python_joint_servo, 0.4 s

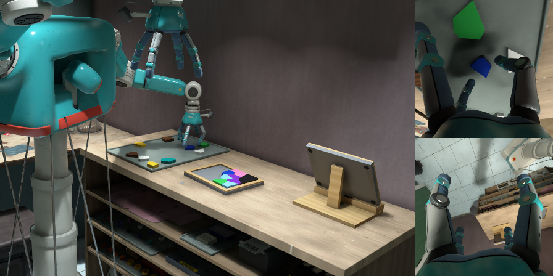R joints 108 59 -81 69 -69 105 125, 522 -294 504, 0 0 -100, 0 100 0, 126, tips 0 -73 123, 72 0 123, 0 72 123, -72 0 123. L joints -24 55 19 86 -120 81 -16, 193 669 43, 0 0 -100, 100 9 0, 53, tips 0 33 123, 94 0 110, 0 -33 123, -96 0 109. Torso joints 580. Base. Camera 985 -1274 676, -33 90 -28, 93 36 5
right.servo_j([1.881, 1.027, -1.414, 1.200, -1.207, 1.830, 2.174])
right.gripper.move(0.126)
right.move_thumb(0.000, -0.073, 0.123)
right.move_index(0.072, 0.000, 0.123)
right.move_middle(0.000, 0.072, 0.123)
right.move_ring(-0.072, 0.000, 0.123)
left.servo_j([-0.419, 0.960, 0.329, 1.493, -2.100, 1.406, -0.284])
left.gripper.move(0.053)
left.move_thumb(0.000, 0.033, 0.123)
left.move_index(0.094, 0.000, 0.110)
left.move_middle(0.000, -0.033, 0.123)
left.move_ring(-0.096, 0.000, 0.109)
torso.move(0.580)
base.move(0.000, 0.000, 0.000)

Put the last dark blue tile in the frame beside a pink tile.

left.servo_j([-0.413, 0.950, 0.313, 1.469, -2.109, 1.383, -0.302])
left.gripper.move(0.044)
left.move_thumb(0.000, 0.029, 0.123)
left.move_index(0.096, 0.000, 0.108)
left.move_middle(0.000, -0.029, 0.123)
left.move_ring(-0.095, 0.000, 0.109)
